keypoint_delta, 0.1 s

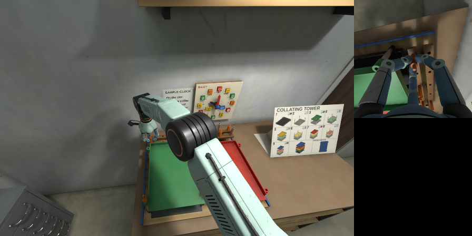R -153 594 510, 0 100 0, 55 0 84, 10, tips 0 -10 147, 12 7 148, -13 7 147. Base. Head -8 40. Camera 710, 0 65 76, 100 0 0

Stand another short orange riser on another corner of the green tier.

R500488500490500484510500516t500529478i464480466m535480467 B500500500
